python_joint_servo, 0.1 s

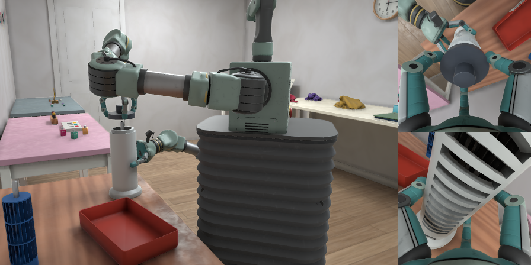R joints 20 15 -32 106 -127 46 -138, 517 63 862, 46 87 -14, 88 -47 0, 96, tips 0 -77 143, 36 27 146, -36 28 146. L joints 95 20 -72 92 -139 141 151, 497 75 1039, 0 0 -100, -67 75 0, 84, tips 0 50 146, 43 -25 146, -42 -25 146. Torso joints 314. Base. Camera -80 1092 1224, 27 -94 -22, -96 -28 0
right.servo_j([0.348, 0.263, -0.560, 1.844, -2.220, 0.796, -2.412])
right.gripper.move(0.096)
right.move_thumb(0.000, -0.077, 0.143)
right.move_index(0.036, 0.027, 0.146)
right.move_middle(-0.036, 0.028, 0.146)
left.servo_j([1.665, 0.355, -1.255, 1.607, -2.421, 2.465, 2.627])
left.gripper.move(0.084)
left.move_thumb(0.000, 0.050, 0.146)
left.move_index(0.043, -0.025, 0.146)
left.move_middle(-0.042, -0.025, 0.146)
torso.move(0.314)
base.move(0.000, 0.000, 0.000)

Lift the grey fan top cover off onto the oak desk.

right.servo_j([0.349, 0.263, -0.559, 1.843, -2.221, 0.799, -2.409])
right.gripper.move(0.115)
right.move_thumb(0.000, -0.081, 0.144)
right.move_index(0.055, 0.035, 0.146)
right.move_middle(-0.057, 0.035, 0.146)
left.servo_j([1.746, 0.375, -1.281, 1.542, -2.382, 2.488, 2.544])
left.gripper.move(0.069)
left.move_thumb(0.000, 0.014, 0.136)
left.move_index(-0.001, 0.002, 0.127)
left.move_middle(0.002, -0.001, 0.127)
